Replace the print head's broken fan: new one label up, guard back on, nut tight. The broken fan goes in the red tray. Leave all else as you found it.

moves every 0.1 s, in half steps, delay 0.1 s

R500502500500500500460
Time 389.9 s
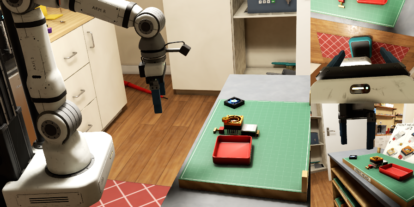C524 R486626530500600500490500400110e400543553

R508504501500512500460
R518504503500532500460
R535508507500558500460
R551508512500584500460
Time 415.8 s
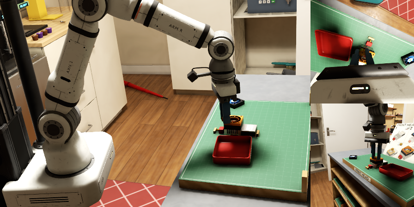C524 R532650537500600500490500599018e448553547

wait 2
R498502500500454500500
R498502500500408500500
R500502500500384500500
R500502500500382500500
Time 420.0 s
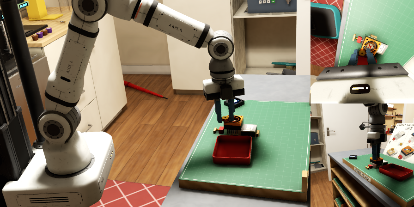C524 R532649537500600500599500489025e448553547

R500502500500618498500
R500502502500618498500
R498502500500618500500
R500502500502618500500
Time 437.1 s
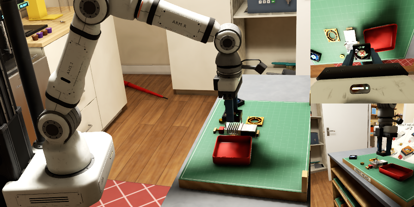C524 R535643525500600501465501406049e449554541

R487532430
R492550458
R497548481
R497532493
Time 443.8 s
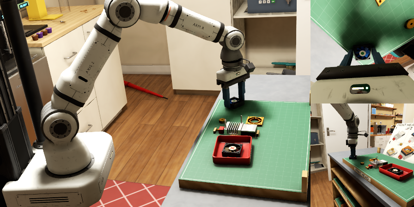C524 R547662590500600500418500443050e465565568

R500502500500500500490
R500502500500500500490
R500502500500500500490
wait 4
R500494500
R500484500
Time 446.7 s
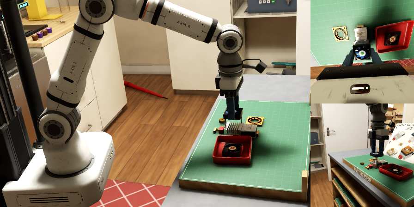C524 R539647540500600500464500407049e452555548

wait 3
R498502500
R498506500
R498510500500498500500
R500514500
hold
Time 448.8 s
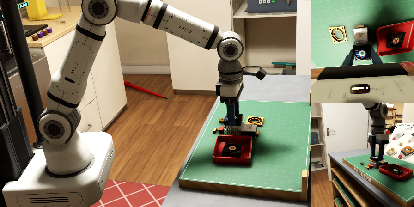C524 R539653540500600500465500406049e454557547

R498516500500500500513
R498510500
hold
R500504500
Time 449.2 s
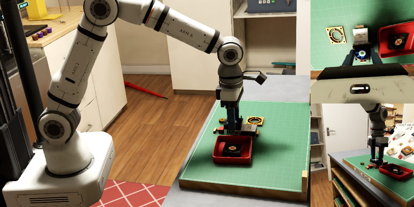C524 R538656540500600500465500406054e455557547

hold
hold
hold
hold
R500492500
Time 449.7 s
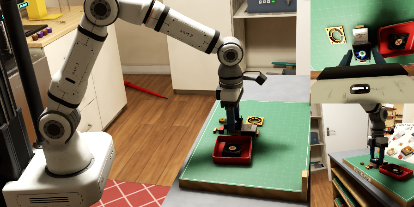C524 R539656540500600500465500406062e455557547

R500480500
R500466500
R502460502500500500504
R523462519
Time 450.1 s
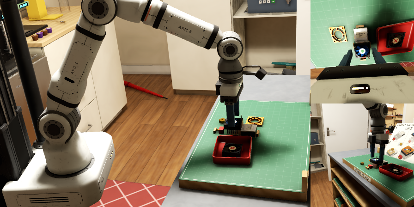C524 R539649540500600500465500406062e453556548

R546472535
R568490552500502500500
R575504555
R562528546
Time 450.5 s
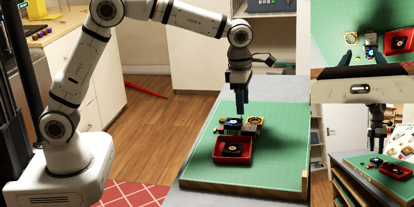C524 R551646549500600500464500407066e461561551

R545546533
R521548516
R507534505
R500518500
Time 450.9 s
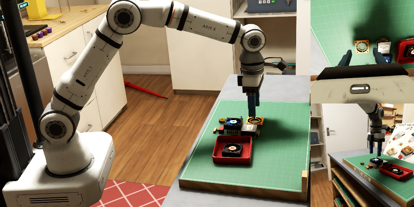C524 R557654554500600500464500407066e468566553

hold
R500502500
hold
hold
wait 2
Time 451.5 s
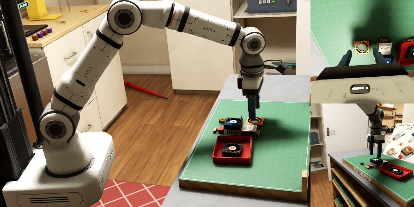C524 R557654554500600500464500407066e468566552

R500512500
R500522500
R500532500
R500534500
R500530500
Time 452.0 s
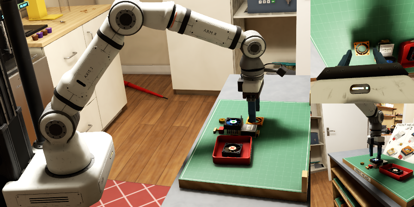C524 R557659554500600500464500407066e470567552

R500522500
R500512500
hold
hold
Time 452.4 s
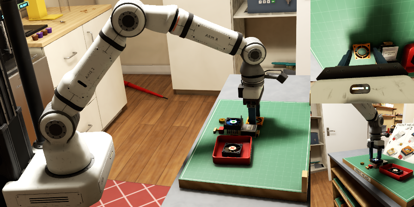C524 R557662554500600500464500407066e471568552

R500502500500500500460
R500502500500500500460
R500502500500500500460
R500500500500500500460
R500500500500500500460
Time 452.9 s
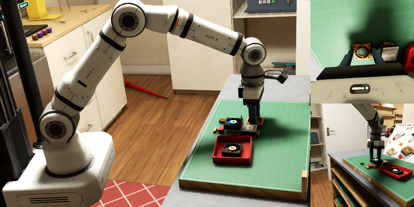C524 R557662554500600500464500407050e471568552

R500502500500500500490
R500502500500500500490
R498502500500500500490
hold
hold
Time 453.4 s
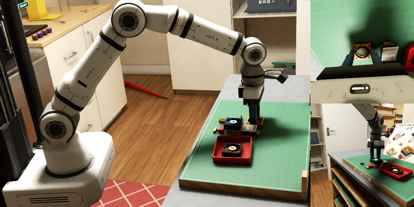C524 R557662554500600500464500407049e471568552

R500502500
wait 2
R500494500
R500482500
R500466500
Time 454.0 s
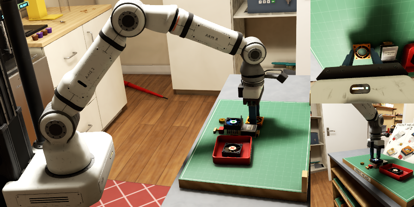C524 R557661554500600500464500407049e470568552

R498454500
R493436497
R484426489
R462440472
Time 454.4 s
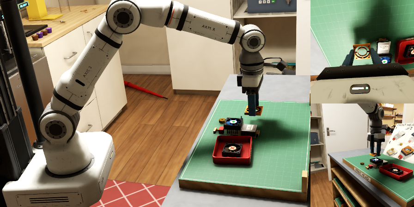C524 R556648553501600500464500407049e466564552

R439468456
R429492448
R432502450
R450512464500500502500
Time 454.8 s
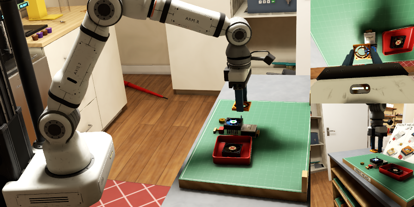C524 R543644543501600500464500407049e454556549

R468518478
R484518489
R494512497
hold
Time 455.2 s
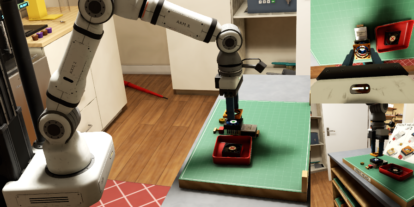C524 R538646540500600500464500407049e452555548

hold
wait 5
R500504500
R500506500500498500500
R500512500
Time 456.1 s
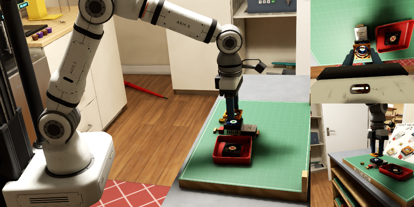C524 R538647540500600500465500406049e452555548

R500514500
hold
hold
hold
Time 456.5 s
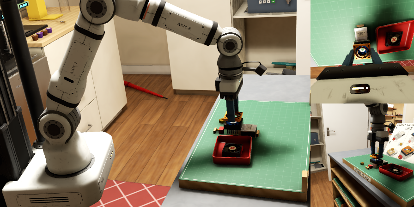C524 R538649540500600500465500406049e452555548

R500508500
R500514500
hold
hold
R498502500
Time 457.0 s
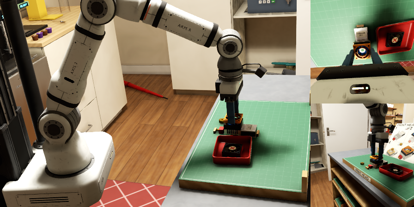C524 R538650540500600500465500406049e453556548

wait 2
R500506500
R500510500
R500512500
R500510500500500500513
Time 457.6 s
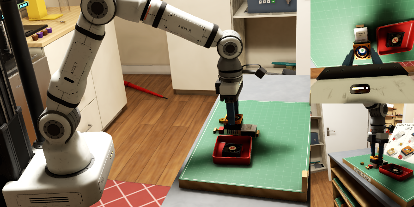C524 R538651540500600500465500406049e453556547

hold
R500504500
hold
hold
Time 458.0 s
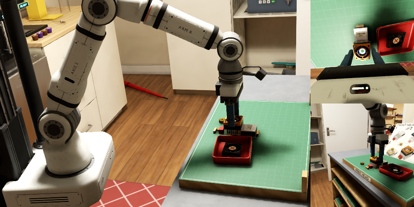C524 R539652540500600500465500406062e454556547

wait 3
R498486500
R498470502500494500472
R495466513500466500500
R490476529500434500500
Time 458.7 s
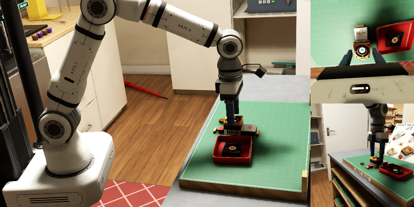C524 R538648540500600500469500405058e452555548

R487488538500412500500
R484496540500404500500
R486500540500402500500
R486502542500400500500
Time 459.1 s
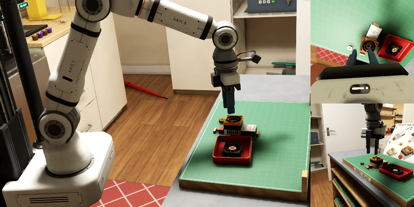C524 R536645548500600500530500405034e448553551

R486504542500400500500
R486510540500402500500
R489528535500418500500
R491544527500436500500
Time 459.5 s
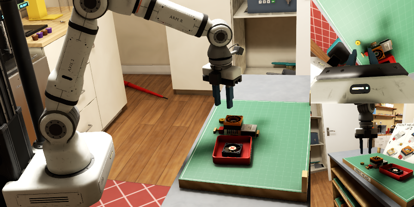C524 R533646556500600500584500446034e447552554

R495546515500464502500
R499534506500486500500
R500518500
R498506500500500500500
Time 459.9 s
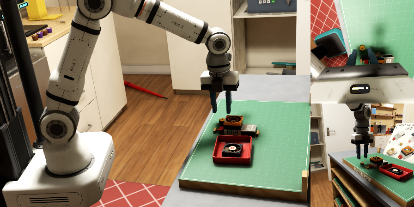C524 R532654559500600500594500466034e449554554

hold
R500502500
hold
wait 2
R500512500
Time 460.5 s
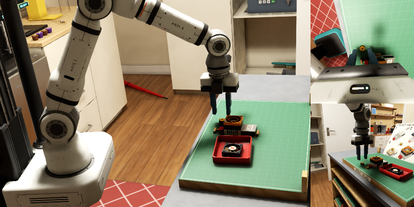C524 R532654559500600500594500466034e449554554

R500522500
R500532500
R500532500
R500528500
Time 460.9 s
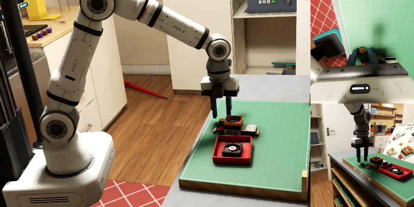C524 R532659559500600500594500466034e451555554

R500522500
hold
R500506500
hold
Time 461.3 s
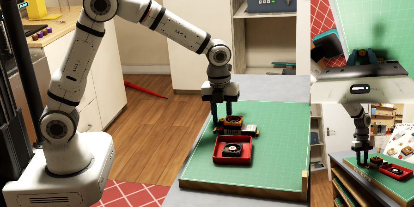C524 R532662559500600500594500466034e453555555

R500502500500500500466
hold
hold
hold
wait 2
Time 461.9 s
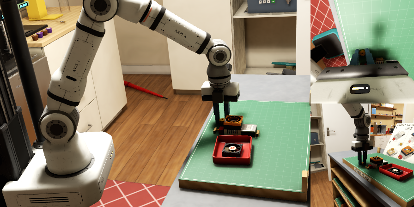C524 R532662559500600500594500466018e453555555

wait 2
R500494500
R498484500
R498468500
R498454498500498500500
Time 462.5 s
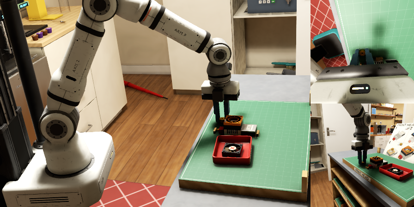C524 R532660559500600500594500466018e451555554

R500430492500484500500
R499418482500462500500
R498438465500430500500
R501474453500404500500
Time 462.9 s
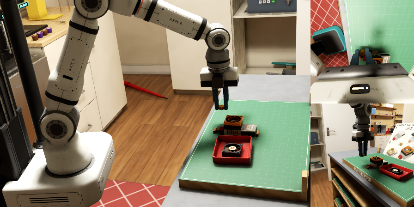C524 R532645556500600500599500483018e445552553

R502498445500390502500
R500502445498386500500
R498502445498384500500
R498504449498388500500
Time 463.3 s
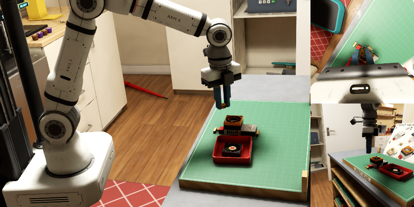C524 R532644546500600500582500557018e445552549

R500512457500406500500
R500520467500430500500
R499518482500462500500
R499512494
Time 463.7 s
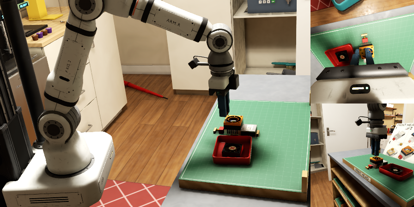C524 R532646537500600500535500594018e446552547

R500506500
hold
hold
hold
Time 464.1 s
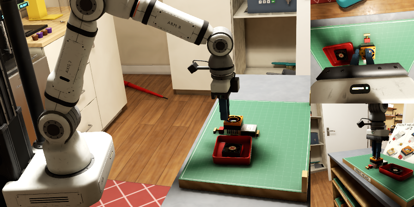C524 R532647537500600500534500594018e447552547

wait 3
R500504500
R500506500
R498510500
R498512500
R500514500500498500500
R500514500
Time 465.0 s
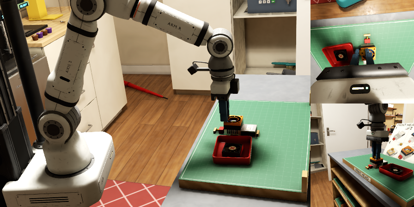C524 R532648537500600500534500594018e447553547

hold
hold
R500506500500546500500
R500506500500594500500
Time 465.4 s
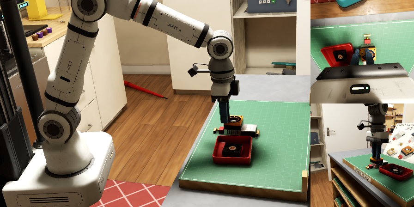C524 R532649537500600500535500594018e447553547

R500506500500618500500
R500506500500618500500
R500506500500618500500
R500506500500620500500
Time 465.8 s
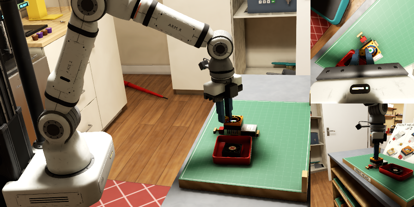C524 R532649537500600500592500540018e447553547

R500506500500620500500
R498506500500620500500
R498506500500620500500
R498506500500620500500
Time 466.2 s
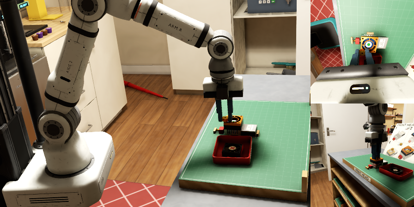C524 R532649537500600500591500459018e448553547

R498506500500618500500
R498506500500618500500
R498506500500620500500
R498506500500620498500
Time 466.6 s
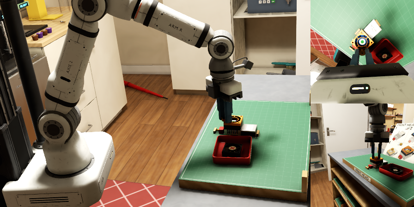C524 R532649537500600500531500405018e448553547

R498506500500620498500
R498506502500620500500
R498506502500620500500
R498506502500618500500
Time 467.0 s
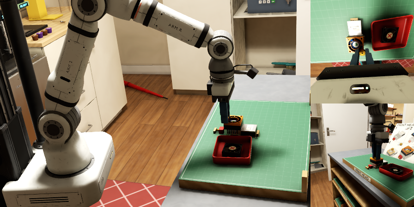C524 R532649537500600500450500414018e448553547

R498506502502618500500
R498506502502620500500
R498506502500620498500
R498506502500620498500
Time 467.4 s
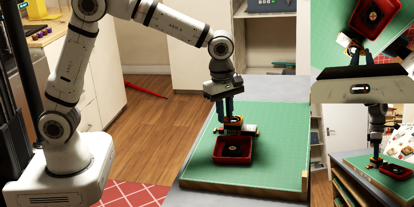C524 R532649537500600500402500479018e448553547

R498506502500618498500
R500506502502618500500
R500506502502620500500
R500506502500620498500
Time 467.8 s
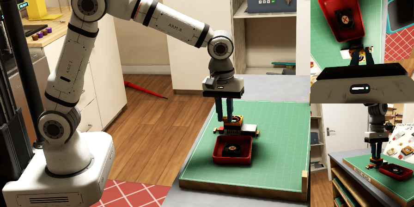C524 R532649537500600500419500558018e448553547

R500506502500620498500
R500506502500612498510
R500506502500574500507
R500506502500530500500
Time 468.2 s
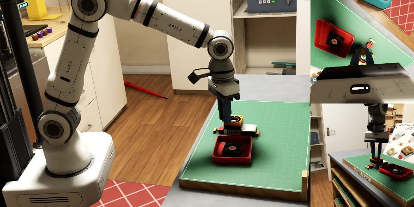C524 R532649537500600500484500599018e448553547

hold
R500502500500492500500
R500500498500454500500
R500502500500412500500
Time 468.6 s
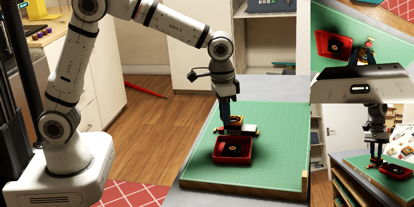C524 R532650537500600500485500599025e448553547

R500502500500388500500
R500502500500382500500
R500502500500382500500
R498502500500382500500
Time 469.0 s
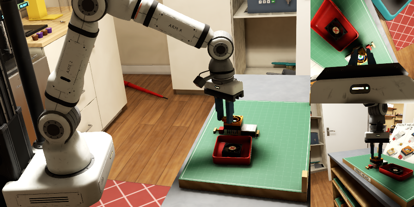C524 R532650537500600500420500560025e448553547

R498500500500382500500
R500502500500382500500
R500502500500382502500
R500502500500382502500
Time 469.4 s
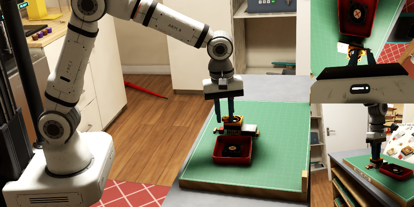C524 R532650537500600500402500481025e448553547

R500502500500382500500
R500502500500382500500
R500502500500382500500
R500502500500382500500
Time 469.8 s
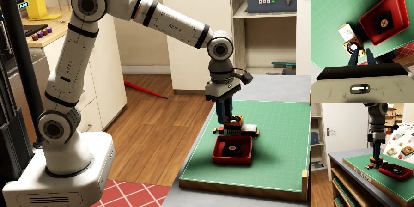C524 R532650537500600500448500414025e448553547

R500502500500382500500
R498502500498382500500
R500502500498382500500
R500502500500382502500
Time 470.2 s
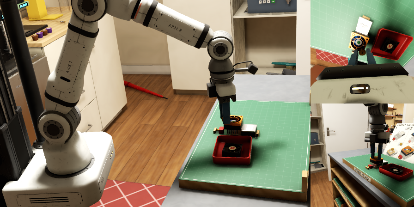C524 R532650537500600500529500404025e447553547

R500502500500382502500
R500502500500382500500
R498502500500382500500
R500502500500382500500
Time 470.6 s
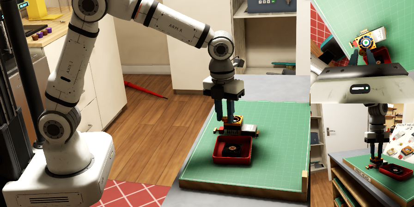C524 R532649537500600500590500457025e448553547

R500502500500382500500
R500502500500382500500
R498502500500382500500
R500502500500382500500
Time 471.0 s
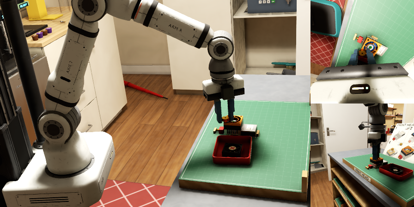C524 R532650537500600500592500538025e448553547

R500502500500382500500
R500502500500390500500
R500502500500428500500
hold
